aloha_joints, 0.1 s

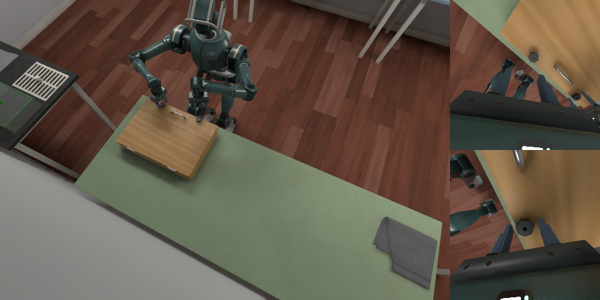R joints 85 36 -76 99 -93 101 -21, 468 -147 915, 0 0 -100, 99 -13 1, 52. L joints 104 36 -78 95 104 -109 -89, 450 153 1044, -2 -1 -100, 47 -88 0, 53. Torso joints 308. Base. Camera 1111 656 2235, -36 -19 -91, -44 90 -1
[1.810, 0.626, -1.356, 1.650, 1.821, -1.905, -1.562, 0.48, 1.481, 0.633, -1.327, 1.727, -1.620, 1.771, -0.365, 0.48, 0.308, 0.000, 0.000, 0.000]

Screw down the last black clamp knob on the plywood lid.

[1.810, 0.626, -1.356, 1.650, 1.821, -1.905, -1.562, 0.48, 1.481, 0.633, -1.327, 1.727, -1.620, 1.771, -0.366, 0.45, 0.308, 0.000, 0.000, 0.000]
